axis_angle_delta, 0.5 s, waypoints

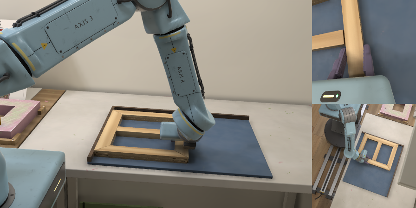R 468 438 26, 1 78 -63, 100 -1 0, 36. Camera 393 -577 483, -2 94 -33, 100 4 5

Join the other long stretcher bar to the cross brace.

position: 0.0 0.0 0.0; rotation: 0.03 1.00 0.00 2.7; gripper: 4.6
